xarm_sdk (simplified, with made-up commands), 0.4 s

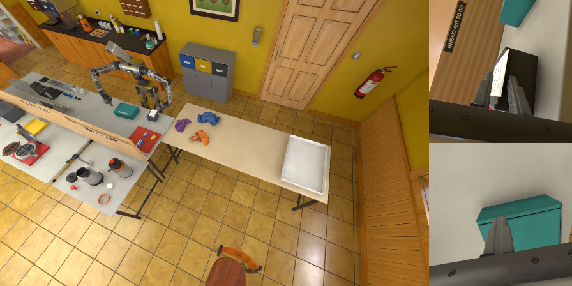R 504 -167 151, 0 0 -100, -100 -2 0, 0. L 353 387 78, 79 -60 -8, -10 0 -99, 24. Base. Camera 1524 1634 1733, -48 -17 -86, -31 95 -1
right.set_servo_cartesian([504.0, -167.2, 151.3, -179.8, 0.2, -88.9])
right.set_gripper_position(0)
left.set_servo_cartesian([353.2, 386.9, 78.0, -94.7, -3.6, -127.1])
left.set_gripper_position(187)
base.move(0.0, 0.0, 0.0)

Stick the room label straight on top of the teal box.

right.set_servo_cartesian([504.0, -167.2, 151.2, -179.8, 0.2, -88.9])
right.set_gripper_position(2)
left.set_servo_cartesian([353.2, 387.0, 78.0, -94.7, -3.6, -127.0])
left.set_gripper_position(0)
base.move(-0.2, 0.0, 0.0)
